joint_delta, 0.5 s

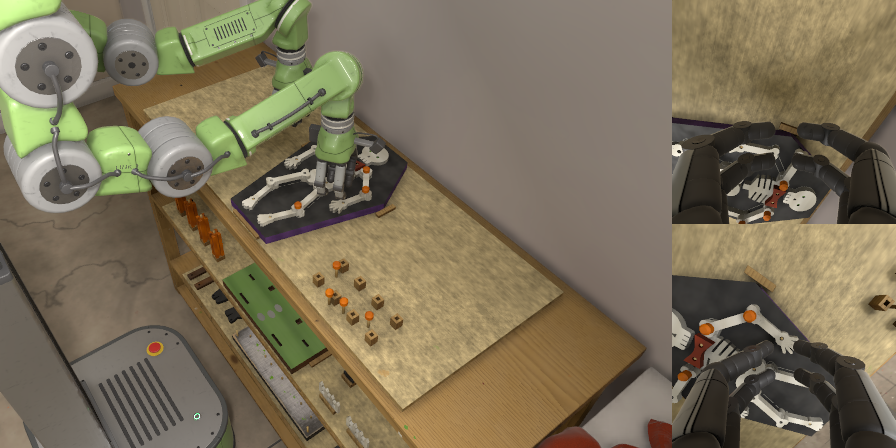R joints 2 -11 68 47 134 129 -84, 520 -214 86, 1 0 -100, -82 -57 -1, 21, tips 19 -19 147, 18 18 146, -18 19 146, -18 -18 146. L joints -20 21 32 52 134 129 -5, 579 14 89, 3 -1 -100, 94 35 3, 21, tips 19 20 130, 18 -17 130, -18 -16 130, -18 16 130. Torso joints 792. Base. Camera -20 -911 893, 42 55 -72, 80 -60 2

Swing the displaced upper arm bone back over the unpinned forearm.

R649366533624464549856502t500500500i500501500m500500500r500500500 L448732313324630267417498t500497501i500499501m500498501r500502501 B500500500
